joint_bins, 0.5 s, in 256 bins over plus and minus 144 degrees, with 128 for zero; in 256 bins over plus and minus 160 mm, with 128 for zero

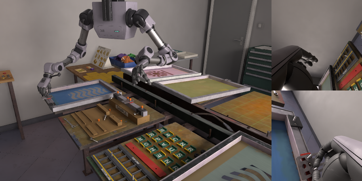R joints -19 30 103 31 -45 -4, 380 -406 40, 0 0 -100, 99 16 0, 0, tips 15 34 108, 22 54 110, 5 43 74, -11 40 66, -27 38 59. L joints -24 35 132 -11 -51 4, 427 413 282, 42 53 -74, -90 36 -26, 96, tips 15 12 123, 26 -105 124, 5 -106 125, -16 -106 122, -40 -102 103. Torso joints 707. Base. Camera 1434 855 668, -84 -40 -36, -43 90 0

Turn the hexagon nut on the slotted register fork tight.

134 112 123 84 110 183 1 129 134 126 128 124 126 128 128 124 128 128 124 128 128 125 128 128 128 128 128 128 255 128 128 128 128 128 128 128 128 128 128 128 128 128 128 128 128 128 128 128
